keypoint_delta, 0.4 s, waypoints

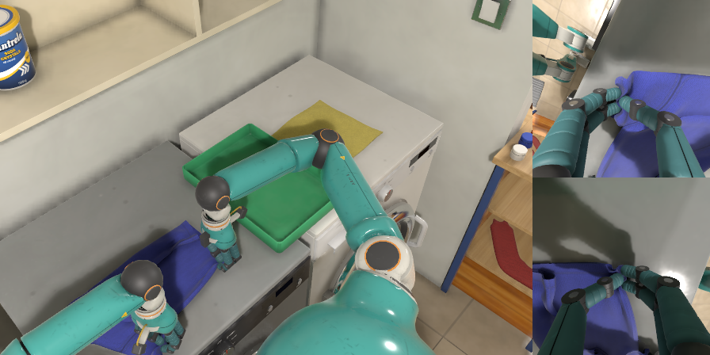R -114 989 679, 0 100 0, 74 0 -67, 0, tips 0 -5 141, 12 8 144, -12 7 144. L -224 989 477, -1 100 0, -96 -1 27, 0, tips 0 6 141, 12 -8 144, -12 -7 144. Base. Camera 1003, -1 72 69, 100 1 0

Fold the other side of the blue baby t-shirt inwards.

R496502503498500503505499497t500506498i500493498m500493498 L496502500500499500500499500t500494498i500507498m500507498 B500500500
